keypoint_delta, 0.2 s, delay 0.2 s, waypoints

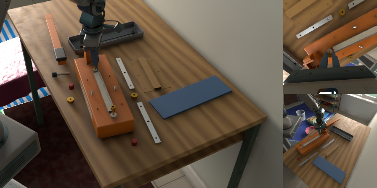R -130 801 1040, 1 100 -1, -6 -1 -100, 13. Base. Camera 909, 3 68 74, 100 -4 0

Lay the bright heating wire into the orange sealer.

R500506500499499488501499514 B500500500
